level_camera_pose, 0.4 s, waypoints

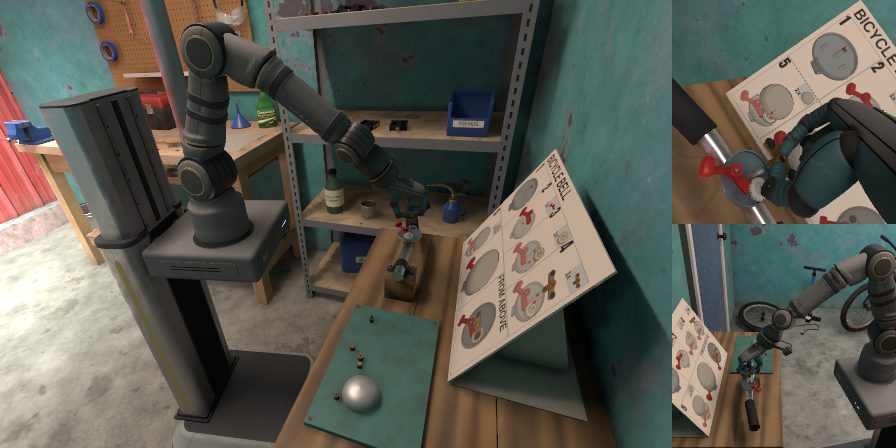R 142 378 653, 8 100 1, 100 -8 -5, 2, tips 14 28 90, 16 46 92, 6 38 53. Base. Camera 506, -3 50 86, 100 7 0
R536595413508600501600492495002t500500500i500500500m500500500 B500500500

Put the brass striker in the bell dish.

R536597413508600500599492493000t501505498i501494497
